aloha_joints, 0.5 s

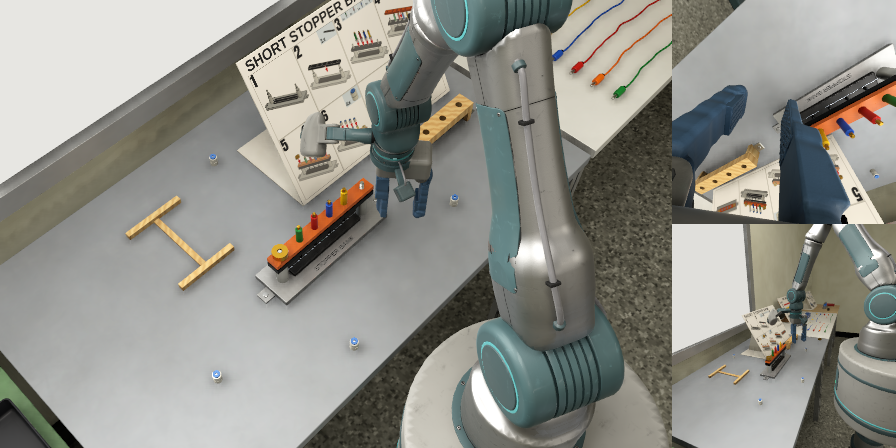R joints 19 30 127 1 23 24, 430 -134 135, 0 1 -100, 70 72 1, 42. Torso joints 276. Camera -98 416 1187, 43 -36 -82, -64 -77 0
[0.330, 0.521, 2.222, 0.023, 0.394, 0.421, 0.47, 0.276]

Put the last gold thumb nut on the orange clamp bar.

[0.605, 0.612, 2.121, 0.004, 0.405, -0.029, 0.47, 0.276]
